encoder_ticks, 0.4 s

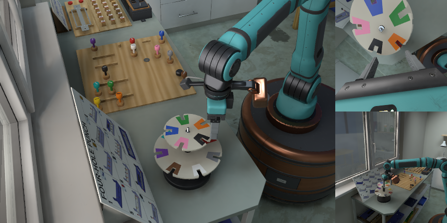R joints -29 13 84 0 83 -127, 700 352 215, 0 0 -100, -41 -91 0, 76. Camera 1050 970 956, -23 -68 -70, -94 35 -2
1719,2194,3000,2046,2996,605,76

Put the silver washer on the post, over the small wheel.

1811,2138,3045,2046,3007,636,36
